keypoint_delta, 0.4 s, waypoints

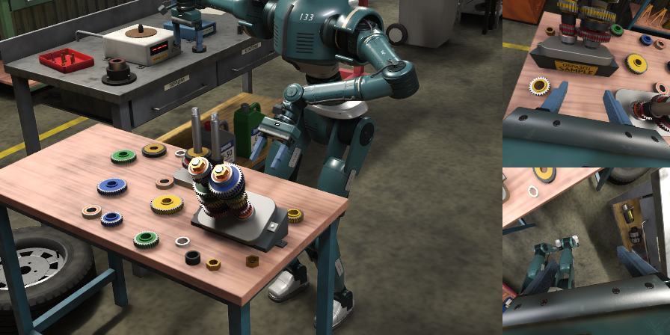R -234 683 2240, 1 100 1, -68 0 73, 110. L 17 850 1661, -46 71 -54, -76 -1 65, 66. Base. Camera 985, -1 46 89, 100 2 0

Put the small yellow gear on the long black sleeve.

R500500500 L508498477532499448560498495 B500500500
